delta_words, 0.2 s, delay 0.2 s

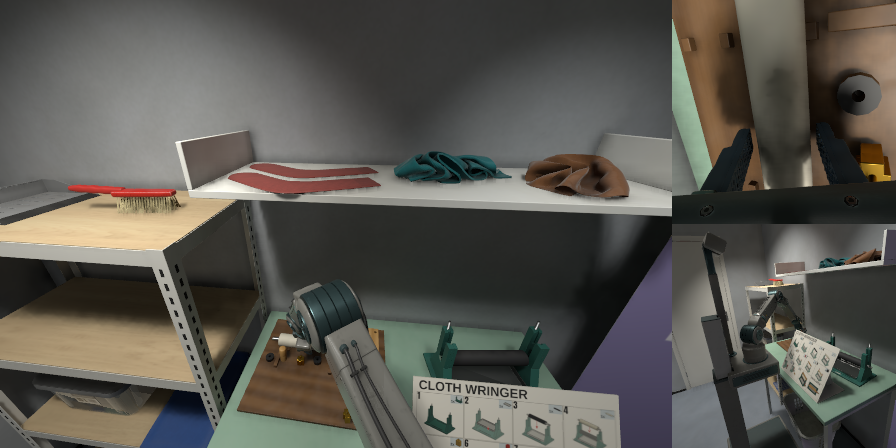R -92 770 631, 6 93 37, -13 37 -92, 54. Base. Camera 808, 0 42 91, 100 0 0

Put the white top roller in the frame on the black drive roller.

R down 3 away 1 ccw 1 close 40 B500500500
